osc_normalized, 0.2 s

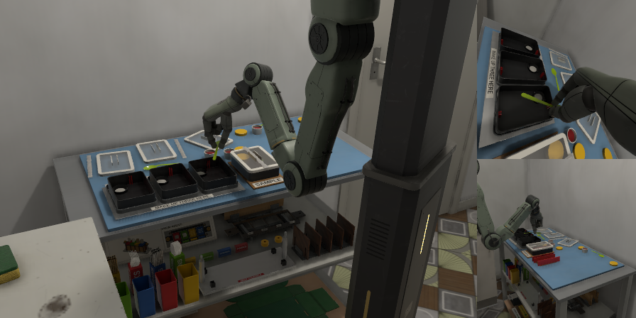R 515 -83 946, 0 -1 -100, 91 40 0, 0, tips 19 46 149, 22 69 151, 8 52 86, -14 48 77. Base. Camera -414 986 1599, 55 -70 -45, -78 -62 1

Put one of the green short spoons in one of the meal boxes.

[-0.007, 0.093, -0.146, 0.002, 0.008, 0.067, 1.00, 0.000, 0.000, 0.000, 0.000, 0.000, 0.000, 0.000, 0.000, 0.000, 0.000, 0.000, 0.000, 0.000, 0.000, 0.000]
